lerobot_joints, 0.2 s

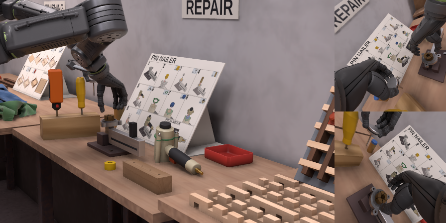R joints 108 35 -115 119 57 -58 80, 494 -55 128, 0 0 -100, 95 31 0, 44, tips 13 11 105, 18 68 105, 4 68 105, -10 68 102, -24 70 92. L joints 119 43 -115 115 78 -50 51, 514 95 198, 0 0 -100, -88 47 0, 23, tips 12 -21 104, 18 -57 106, 3 -56 105, -11 -49 102, -23 -52 91. Torso joints 648. Base. Camera -239 -1509 422, 53 82 -19, 84 -54 0
{"right_j1.pos": 108.2, "right_j2.pos": 34.8, "right_j3.pos": -114.9, "right_j4.pos": 119.4, "right_j5.pos": 57.4, "right_j6.pos": -58.0, "right_j7.pos": 79.8, "right_grip.pos": 55, "right_thumb_x.pos": 12.6, "right_thumb_y.pos": 10.9, "right_thumb_z.pos": 104.5, "right_index_x.pos": 17.9, "right_index_y.pos": 67.7, "right_index_z.pos": 105.2, "right_middle_x.pos": 3.6, "right_middle_y.pos": 67.9, "right_middle_z.pos": 105.1, "right_ring_x.pos": -10.4, "right_ring_y.pos": 67.9, "right_ring_z.pos": 102.4, "right_little_x.pos": -23.5, "right_little_y.pos": 69.7, "right_little_z.pos": 92.0, "left_j1.pos": 118.5, "left_j2.pos": 43.0, "left_j3.pos": -115.4, "left_j4.pos": 115.4, "left_j5.pos": 77.7, "left_j6.pos": -50.0, "left_j7.pos": 51.0, "left_grip.pos": 28, "left_thumb_x.pos": 12.3, "left_thumb_y.pos": -20.9, "left_thumb_z.pos": 104.5, "left_index_x.pos": 17.6, "left_index_y.pos": -56.9, "left_index_z.pos": 105.7, "left_middle_x.pos": 3.3, "left_middle_y.pos": -55.9, "left_middle_z.pos": 105.4, "left_ring_x.pos": -10.5, "left_ring_y.pos": -49.4, "left_ring_z.pos": 102.2, "left_little_x.pos": -23.4, "left_little_y.pos": -51.8, "left_little_z.pos": 91.4, "t1.pos": 648.0, "forward.pos": 0.0, "left.pos": 0.0, "turn_left.pos": 0.0}

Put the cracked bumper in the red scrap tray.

{"right_j1.pos": 107.7, "right_j2.pos": 34.7, "right_j3.pos": -115.1, "right_j4.pos": 119.5, "right_j5.pos": 56.7, "right_j6.pos": -57.9, "right_j7.pos": 80.3, "right_grip.pos": 54, "right_thumb_x.pos": 12.8, "right_thumb_y.pos": 10.9, "right_thumb_z.pos": 104.3, "right_index_x.pos": 17.9, "right_index_y.pos": 67.7, "right_index_z.pos": 105.2, "right_middle_x.pos": 3.6, "right_middle_y.pos": 68.5, "right_middle_z.pos": 105.0, "right_ring_x.pos": -10.5, "right_ring_y.pos": 68.2, "right_ring_z.pos": 102.4, "right_little_x.pos": -23.5, "right_little_y.pos": 69.8, "right_little_z.pos": 92.0, "left_j1.pos": 118.5, "left_j2.pos": 43.0, "left_j3.pos": -115.3, "left_j4.pos": 115.4, "left_j5.pos": 77.7, "left_j6.pos": -50.1, "left_j7.pos": 51.0, "left_grip.pos": 10, "left_thumb_x.pos": 13.5, "left_thumb_y.pos": -37.1, "left_thumb_z.pos": 100.4, "left_index_x.pos": 16.9, "left_index_y.pos": -45.7, "left_index_z.pos": 102.6, "left_middle_x.pos": 3.8, "left_middle_y.pos": -50.7, "left_middle_z.pos": 103.6, "left_ring_x.pos": -10.5, "left_ring_y.pos": -49.3, "left_ring_z.pos": 102.2, "left_little_x.pos": -23.3, "left_little_y.pos": -51.7, "left_little_z.pos": 91.4, "t1.pos": 648.0, "forward.pos": 0.0, "left.pos": 0.0, "turn_left.pos": 0.0}
